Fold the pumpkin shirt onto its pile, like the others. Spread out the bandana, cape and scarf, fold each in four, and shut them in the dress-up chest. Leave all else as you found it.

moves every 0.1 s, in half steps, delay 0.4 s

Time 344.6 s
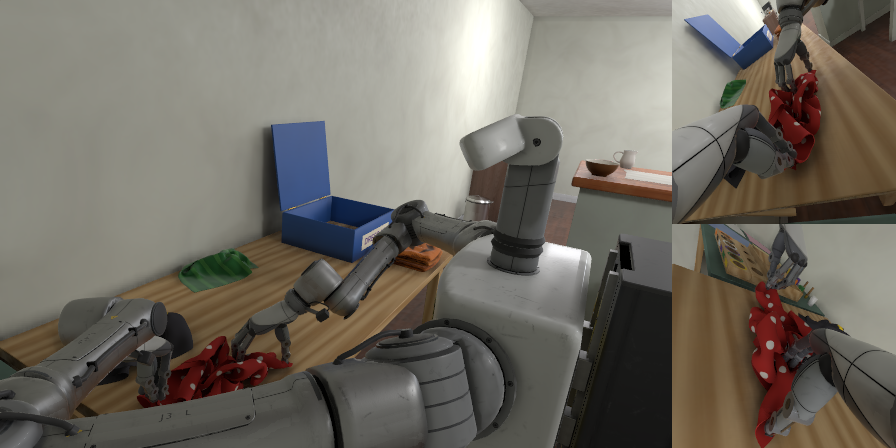C518 R467652467489599497404489476081t510501635i525597636m506598635r489597632e558584535 L423642422499600500474500403000t518453634i527445636m505450635r489448631e433576314

R510498501497500511500t499511495i499484495m500482497r500490500 Lt505461477
R508498503t498502500i499489497m500492499r500489500 Lt505461477
R507498501499500504500t497497502i499492498m500495500r500489500 Lt505461477
R507500501t497492504i500495500m500497501r500489500 Lt505461477
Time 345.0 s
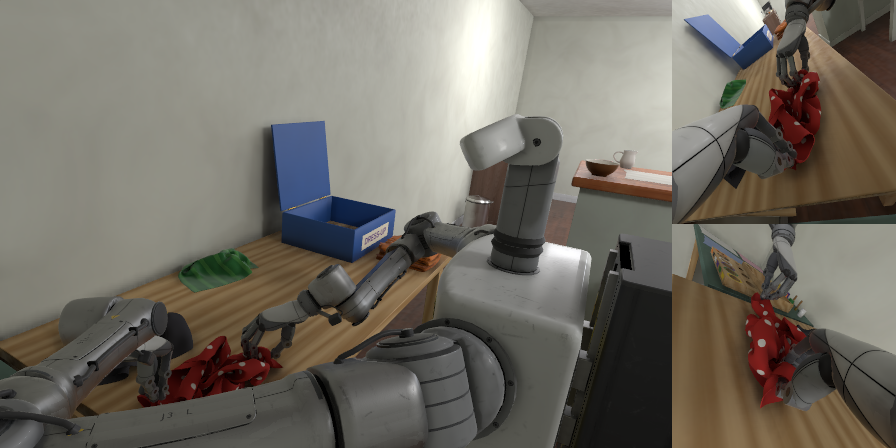C518 R468651468475597494406475477003t519551626i524567633m506575633r489592632e568592536 L423642422499600500474500403000t518453634i527445636m505450635r489448631e433577314

R510502501500500503500t497490505i500497500m500498501r500489500 Lt505461477
R508500503t497492504i501500501r500489500 Lt505461477
R507500501499500501500t498494502r500489500 Lt505461477
R507500501t499496501r500491499 Lt505461477
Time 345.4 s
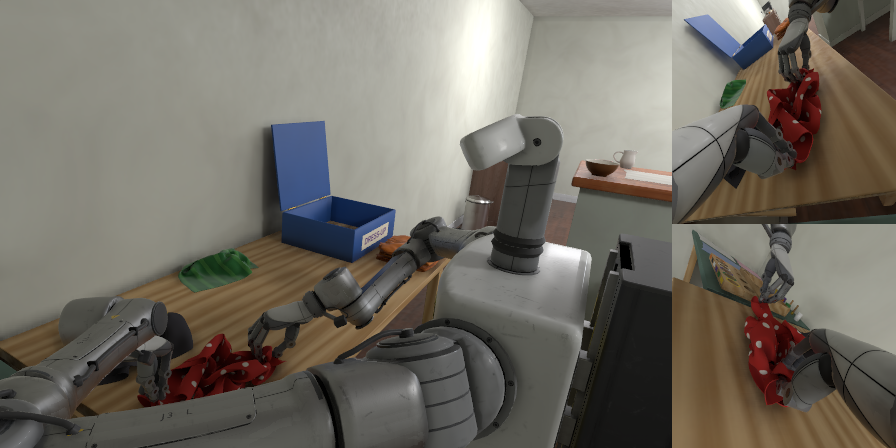C518 R469651469471595493407470477002t519548628i524565633m506566633r489578632e572595536 L423642422499600500474500403000t518453634i527445636m505450635r489448631e433576314

R507500501t499497501m500499501e501494501 Lt505461477
R507500501t499497501m500500501 Lt505461477
R508500503500500503500i500501501r500499500 Lt505461477
R508502503i500500501r500499500 Lt505461477
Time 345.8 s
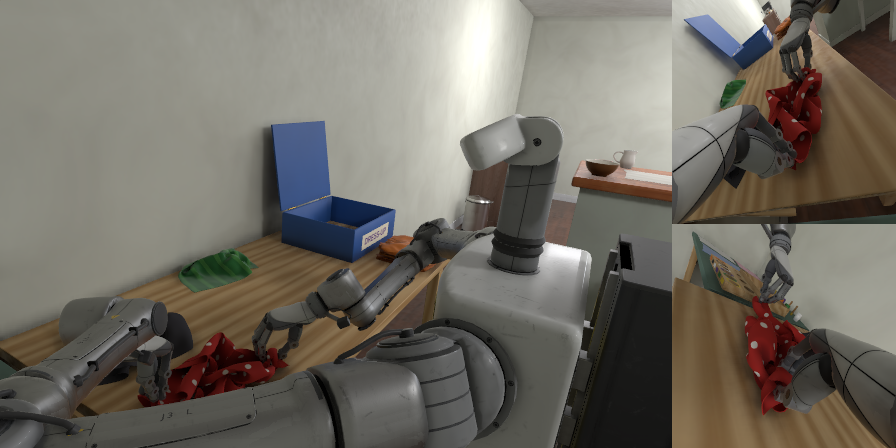C518 R471651469470595493408469477010t517538633i525564634m506564634r489564632e575596536 L423642422499600500474500403000t518453634i527445636m505450635r489448631e433576314

R508502503m500499500 Lt505461477
R507500501r500499500 Lt505461477
R507500501r500499500 Lt505461477
R507500501 Lt505461477
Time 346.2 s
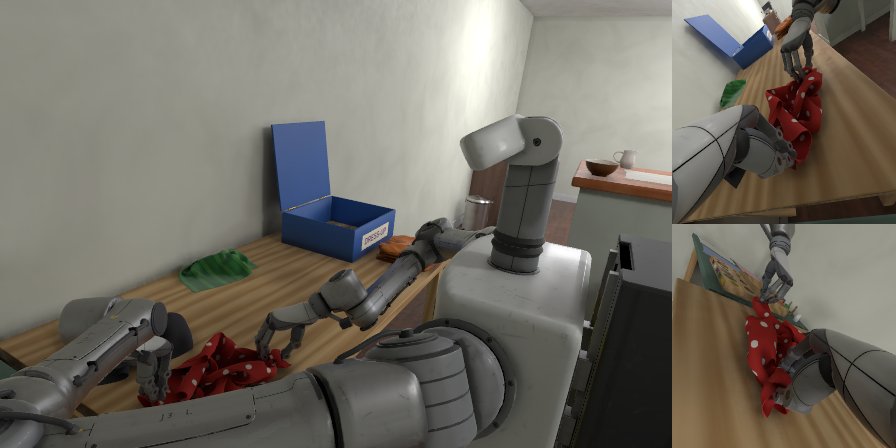C518 R472652470469595492408468477014t516535634i525565635m506564635r489560631e576596536 L423642422499600500474500403000t518453634i527445636m505450635r489448631e433576314

R506502500500500497500r500499500 Lt505461477
R506502500501500493500 Lt505461477
R504502501503500492500 Lt505461477
R504504501504500487500 Lt505461477
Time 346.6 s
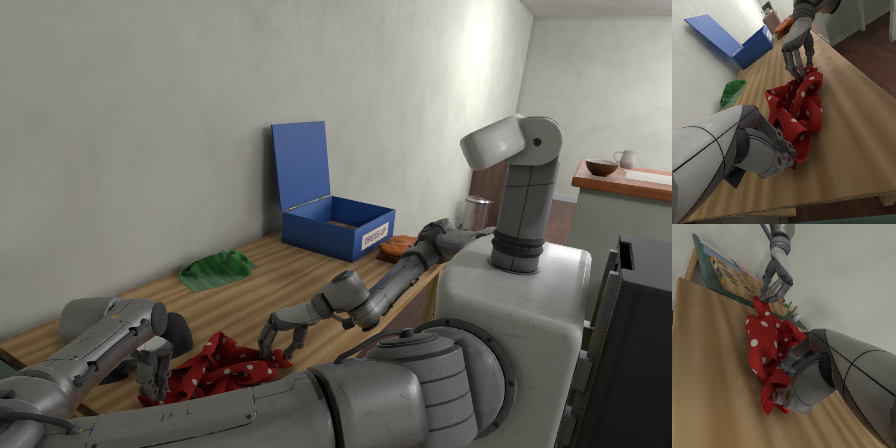C518 R473652470469595492408468477013t516535634i525564635m506563635r489559631e578597536 L423642422499600500474500403000t518453634i527445636m505450635r489448631e433577314

R501504499506500480500 Lt505461477
R499504499506500475500 Lt505461477
R499504499506500480500 Lt505461477
Lt505461477
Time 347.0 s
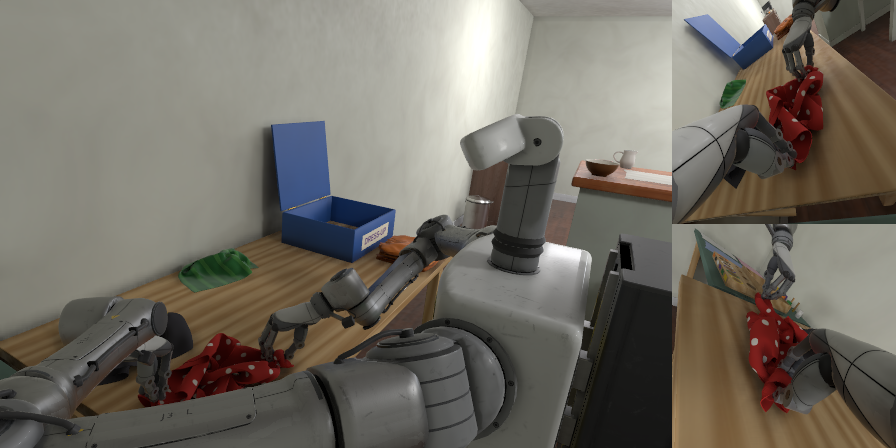C518 R474653471473596493407473477011t516537633i525564635m506563635r489559631e577594537 L423642422499600500474500403000t518453634i527445636m505450635r489448631e433577314

Lt505461477
Lt505461477
Rt499498501i500499500m500499500 Lt505461477
Rt500510497i499492497m500496498 Lt505461477
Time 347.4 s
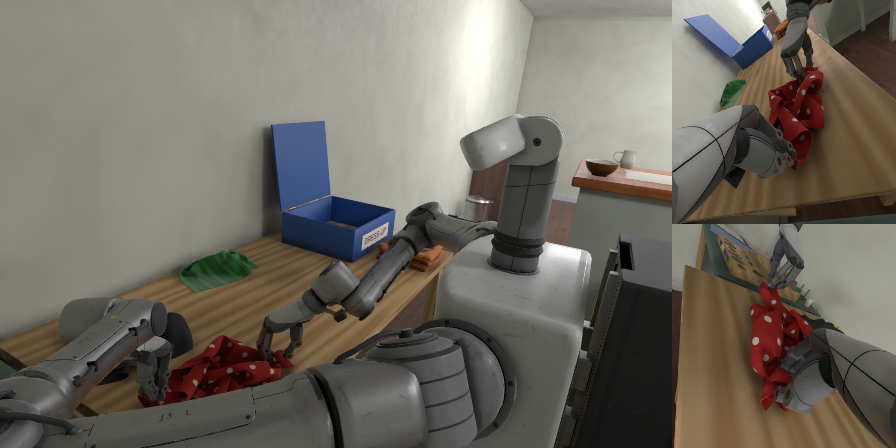C518 R474653471487599497404487476010t517538633i525564635m506563635r489559631e569586537 L423642422499600500474500403000t518453634i527445636m505450635r489448631e433577314

Rt502524491i498484494m500492497 Lt505461477
Rt504536482i497478490m499488495r500499500 Lt505461477
R501500499t504533482m499489495 Lt505461477
Rt504533482i494481491m499488495r500498500 Lt505461477
Rt504534482i491483493m500486494r500496500 Lt505461477
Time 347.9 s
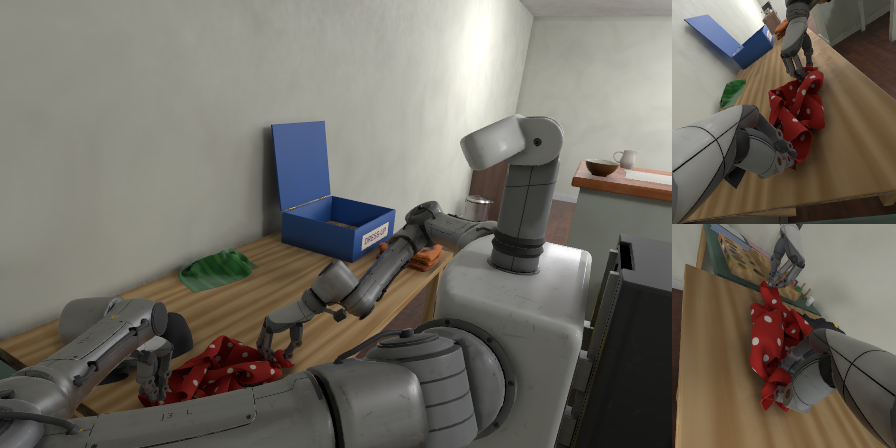C518 R474653471488599497404487476008t517539633i525563635m506562635r489559631e568585537 L423642422499600500474500403000t518453634i527445636m505450635r489448631e433577314

Rt504535482m500485494 Lt505461477
Rt504535481i490483492m499484493r500496499 Lt505461477
Rt505536480i490482491m498484493r500496499 Lt505461477
Rt505537480i491481491m499484493 Lt505461477
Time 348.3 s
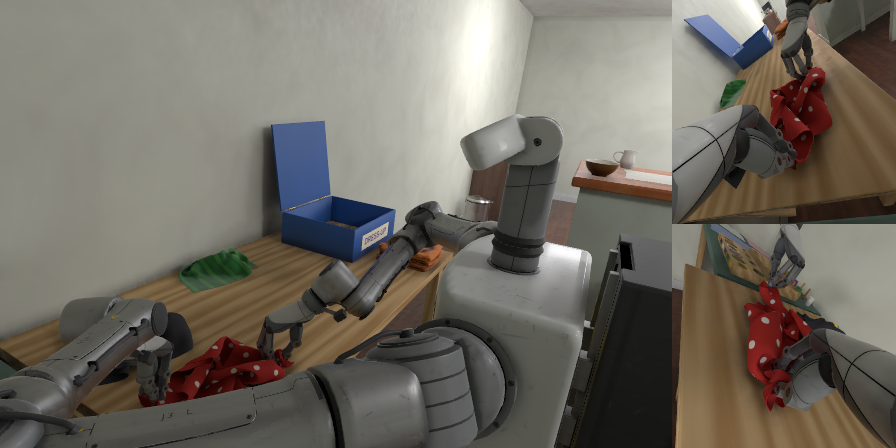C518 R474653471487599497404487476001t517543632i531557633m506562635r488559632e568585537 L423642422499600500474500403000t518453634i527445636m505450635r489448631e433577314

Rt505537480i492479490 Lt505461477
Rt505536480 Lt505461477
Rt505536480i496475488m498484493r500498499 Lt505461477
Rt505536480 Lt505461477
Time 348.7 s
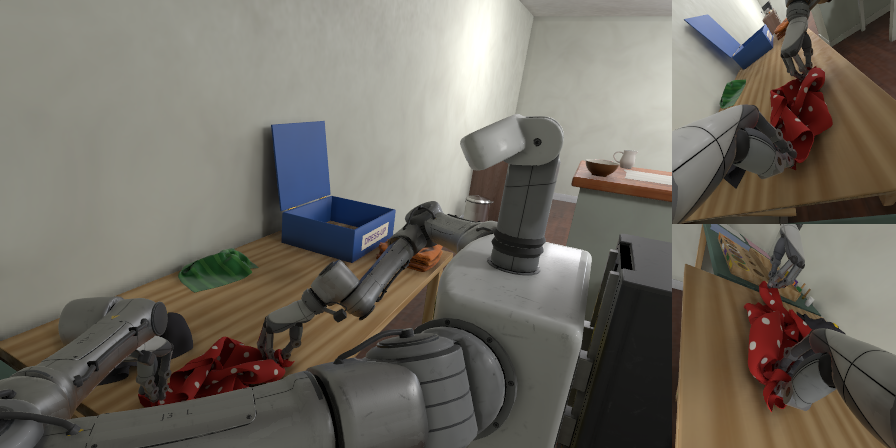C518 R474653471487599497404487476001t517543632i529558635m506561635r488556632e568585537 L423642422499600500474500403000t518453634i527445636m505450635r489448631e433577314

Rt505536480 Lt505461477
Rt505537480r500498500 Lt505461477
Rt505537480 Lt505461477
R501490501500500497500t505537480 L503490500500498500500t505461477
R500476500500500494500t505537480i496475488 L506478500500494500500t505461477
R497458500500502492500t505537480m498484492r500498499 L508464500500488500500t505461477
R494444500501504490500t505538480 L510456501500484500500t505461477
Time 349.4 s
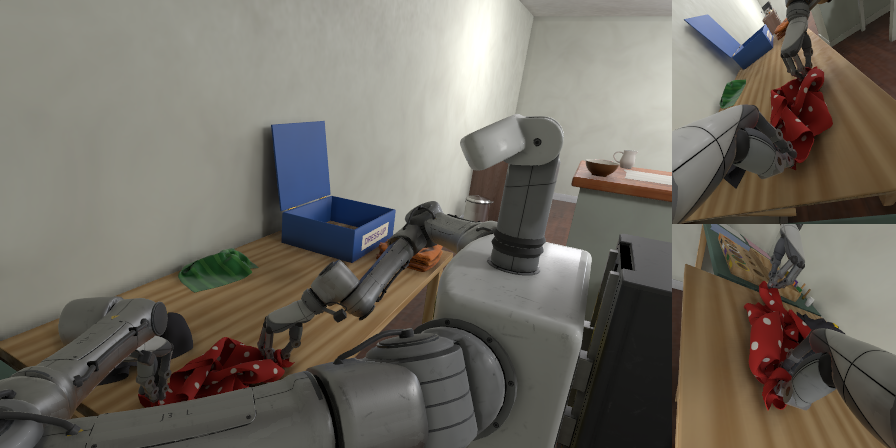C518 R474653471487599497404487476001t517543633i524560636m508560636r488554632e568585537 L423642422499600500474500403000t518453634i527445636m505450635r489448631e433577314

R493432501503504489500t505538479i496475488m498483492e469418497 L511448503501482499500t505461477e499490501
R492426503503504486500t505538479e479444499 L511444503501482499500t505461477e501470496
R490424504503502486500t505538479r501499500e473414490 L511444503499482499500t505461477
R490426507501500490500t505538478i495474487e479404487 L514442506497482500500t505461477
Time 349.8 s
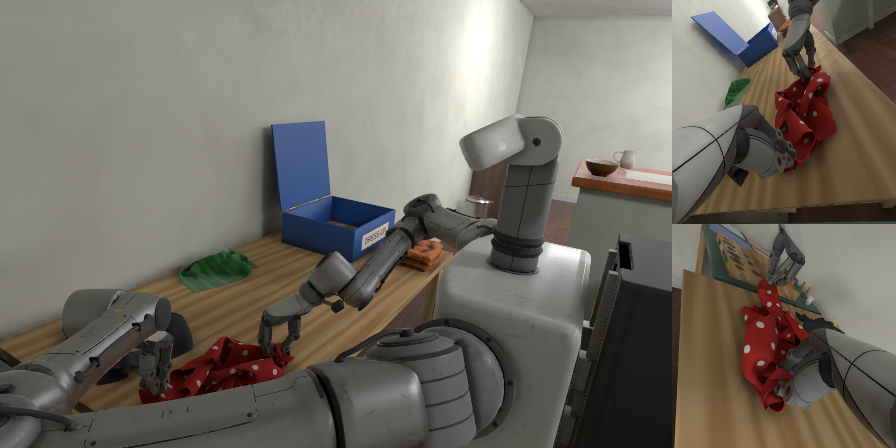C518 R474648471492600497403491477001t517543633i524559636m507560636r488553632e566580538 L424637422500600500480500402000t518453634i527445636m505450635r489448631e433575313

R487422513503500494500t505539478 L513444504496482501500t505462477
R490428516501500493500t505539478 L513446504494484500500t505462477
R486424520503500494500t505539478 L513442507494484500500t505462477
R486426520503500494500t505539478 L513446507494484500500t505462477
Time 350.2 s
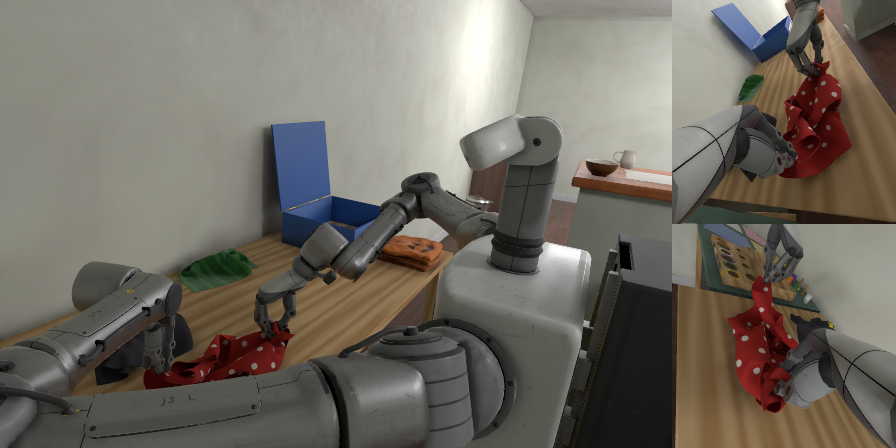C518 R472633472501600499402501479001t517543633i524560636m505560637r489552631e562565537 L426625423501600499493499400000t518453634i527445636m505450635r489448631e434568311

R487426518501500496500t505539478 L511444506494484500500t505462477
R489426517501500496500t505539478 L511442506494484500500t505462477
R489426517503500494500t505539478e497450483 L509438506494486500500t505462477
R489426514501498493500t505539478e496450482 L506436506494488500500t505462477
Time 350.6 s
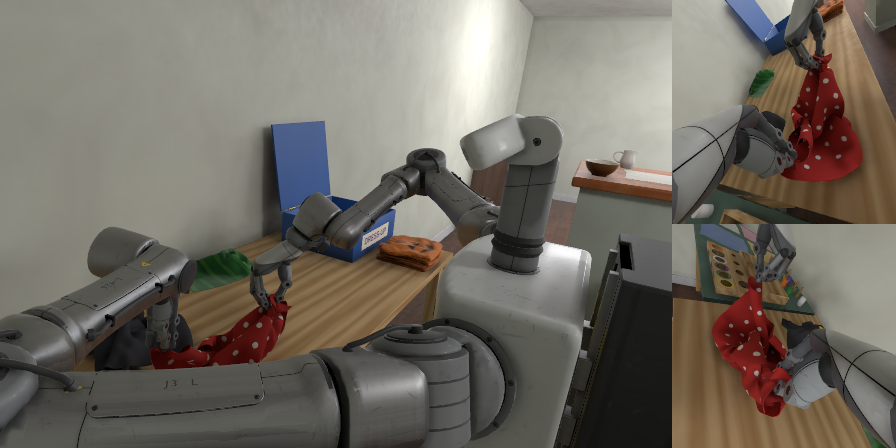C518 R469618476505600500402505479001t517543633i526559636m505560637r489552632e561549534 L428614424501600496505496400000t518452633i527445636m505450635r489448631e434562313

R490424510t505539478e497458483 L504432504494490500500t505462477
R492424509501498496500t505539478e496464484 L504430504496492499500t505462477
R493424510503496497500t505539478e493468484 L504426504497494500500t505462477
R492424509501496496500t505539478e491472486 L503424503497494500500t505462477
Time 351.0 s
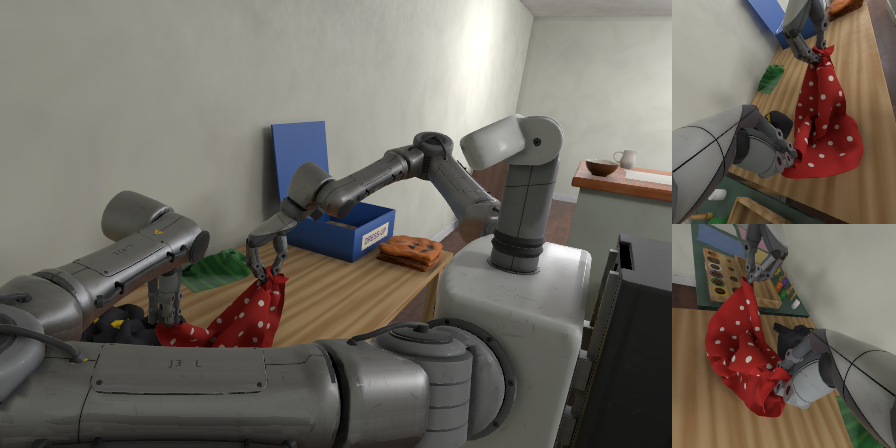C518 R467603480509600501403509479001t517543633i526559636m505560637r489552632e562538532 L430602425502600492516492402000t518452633i527445636m505450635r489448631e434555316

R492430506501496496500t505539478e490474484 L501426501497494500500t505462477
R493436504t505539478 L504432501496496499500t505463477
R496446504501498499500t505539478 L503444500496496499500t505463478
R497458503501498499500t505539478 L503456500497496500500t505463478
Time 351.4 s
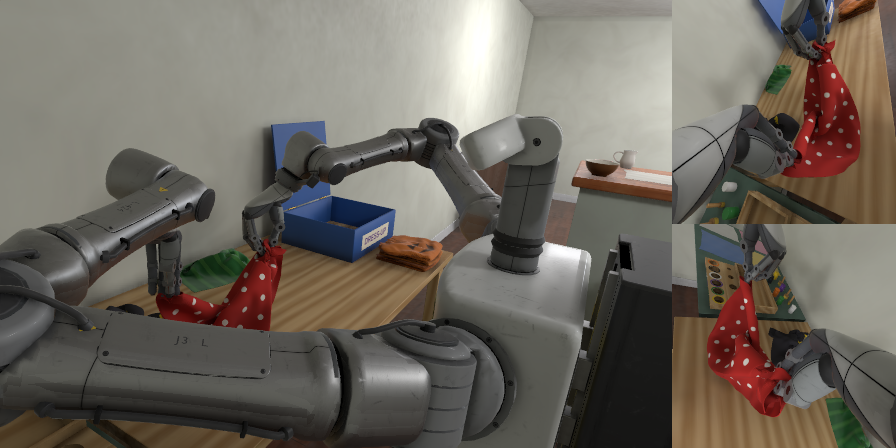C518 R465587482511599502403511476001t517543633i526559636m505560637r489552632e562530528 L430587426503599489522489403000t518452633i527445636m505450635r489448631e434548319

R499476501t505539479 L503472500t505463478
R500490500t505539479 Lt505463478
Rt505539478m501482491 Lt505463478
Rt505539478 Lt505463478
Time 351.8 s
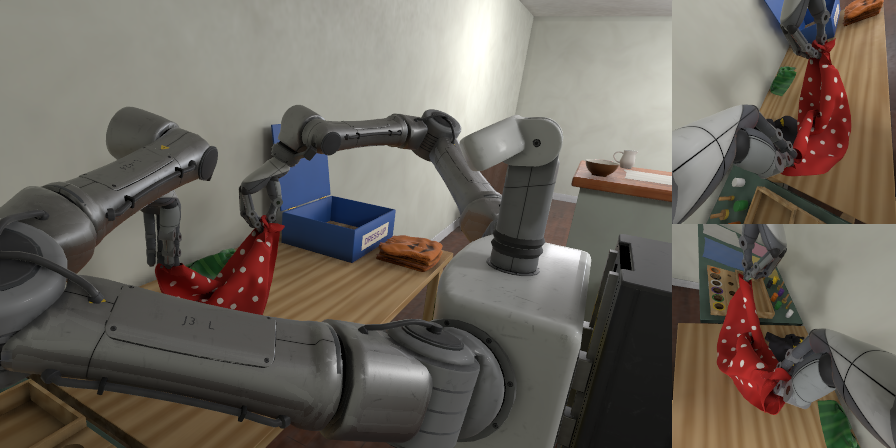C518 R463575483513599503404513475001t517543633i526559636m505560637r489552632e562525526 L430574426504599487525486404000t518452633i527445636m505450635r489448631e435541322

Rt505539478 Lt505463478
Rt505540478i493475488 Lt505463478
Rt505540478 Lt505463478
Rt505540478 Lt505463478
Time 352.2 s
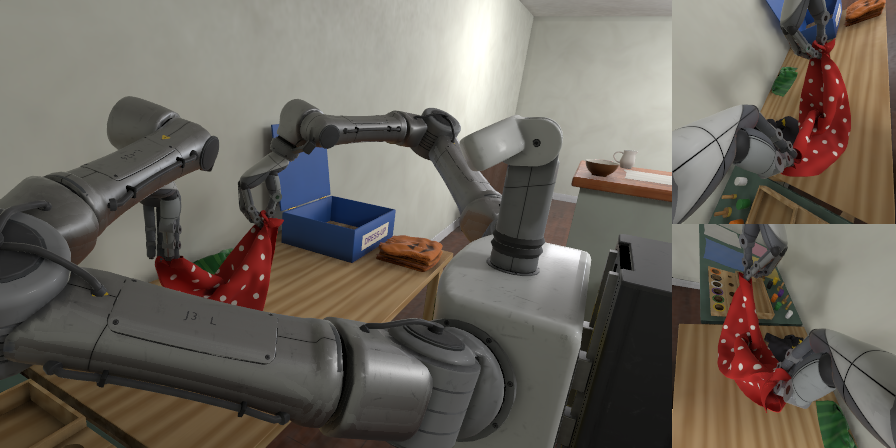C518 R463573483513599503404514474000t517543633i526558636m509560637r489552632e561524525 L430572427504599487525486404000t518452633i527445636m505450635r489448631e436539323

Rt506541478 Lt505463478
Rt506541477i493475487m495481490 L501498499t505463478
Rt506541477 Lt505463478
Rt506541477 Lt505463478
